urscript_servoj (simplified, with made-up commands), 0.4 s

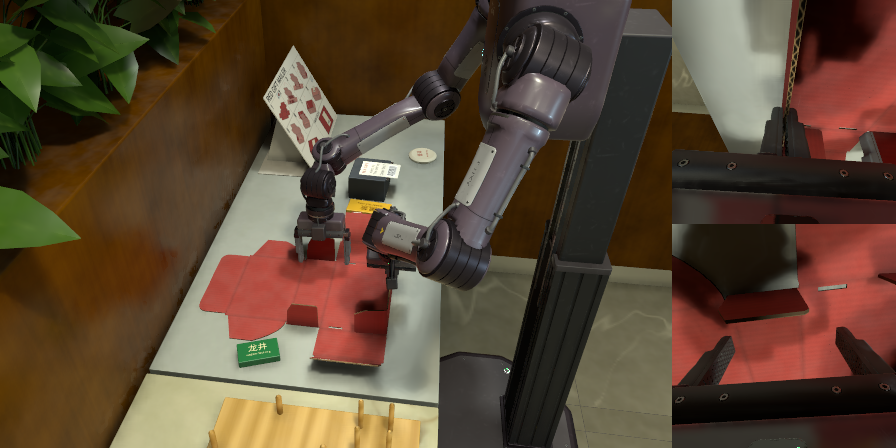R joints 25 4 -33 47 -47 -56 -18, 458 -56 46, -6 12 -99, -100 2 6, 107. L joints 23 31 -78 87 -35 -28 20, 283 0 64, -1 -41 -91, 100 -1 0, 3. Torso joints 902. Base. Camera 240 1082 1027, 13 -79 -60, -99 -15 -2
right: servoj([0.4368, 0.0737, -0.5804, 0.8139, -0.8223, -0.9743, -0.3061])
right: rq_move(7)
left: servoj([0.3968, 0.5435, -1.3690, 1.5242, -0.6143, -0.4900, 0.3550])
left: rq_move(249)
set_torso([0.902])
set_base([0.000, 0.000, 0.0000])

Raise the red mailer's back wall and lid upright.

right: servoj([0.4747, 0.0992, -0.6094, 0.7751, -0.8132, -1.0398, -0.3102])
left: servoj([0.3932, 0.5286, -1.3792, 1.4869, -0.5940, -0.4813, 0.3345])
left: rq_move(254)
set_torso([0.901])
set_base([0.000, 0.000, -0.0001])
